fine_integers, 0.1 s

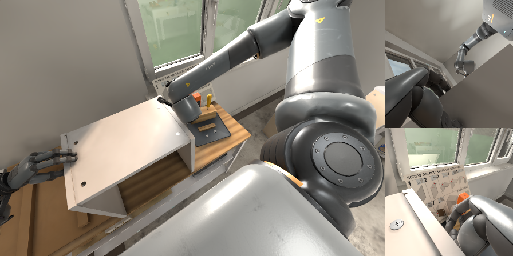R 514 -211 1048, 39 28 -88, 56 -83 -1, 0, tips 13 47 105, 24 52 108, 6 44 69, -13 41 61. L 470 207 1087, 1 -84 -55, 0 55 -84, 52, tips 17 -14 124, 27 -82 125, 6 -83 125, -13 -40 67. Base. Head -33 54. Camera 108 -40 1518, 50 -32 -80, -54 -84 0
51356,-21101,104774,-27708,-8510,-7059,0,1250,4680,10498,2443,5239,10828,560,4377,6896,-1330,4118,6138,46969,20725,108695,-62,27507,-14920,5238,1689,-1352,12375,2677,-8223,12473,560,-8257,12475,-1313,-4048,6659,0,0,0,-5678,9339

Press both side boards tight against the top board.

51670,-20187,104625,-28108,-8324,-6965,0,1664,4218,10673,2428,5126,10771,560,4374,6933,-1329,4120,6128,47083,19430,107532,75,27397,-15328,3751,1979,-4254,11767,2569,-7239,12379,560,-7257,12375,-1317,-4048,6670,1,0,-2,-5674,9338
